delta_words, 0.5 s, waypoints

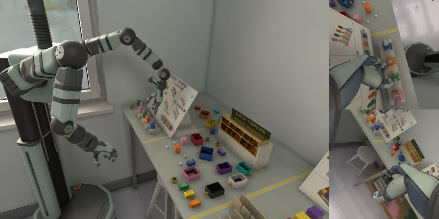R -231 608 704, 0 100 -1, 82 1 57, 48, tips 13 9 105, 20 69 105, 6 70 105, -8 33 55. L -79 580 1192, -73 66 18, -50 -69 52, 29, tips 13 -18 105, 20 -60 106, 5 -60 105, -8 -34 55. Base. Camera 708, 1 46 89, 100 -2 0

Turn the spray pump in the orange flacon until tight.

R right 0 open 1t500500500i500499500m500500500r500500500 L right 11 up 2 near 25 tipaway 18 ccw 37 tipleft 5 open 1t500501500i500500500m500500500r500500500 B500500500
